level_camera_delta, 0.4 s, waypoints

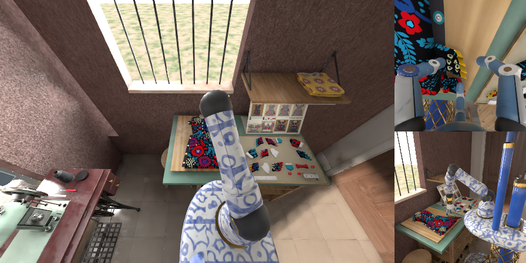R 198 782 434, 9 100 -1, 95 -8 -29, 68, tips 0 -40 144, 37 21 146, -37 22 147. Base. Head 0 52. Camera 829, 0 78 62, 100 0 0

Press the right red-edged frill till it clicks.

R502509499498500497503t500494505i499500500m499500500 B500500500 E501500
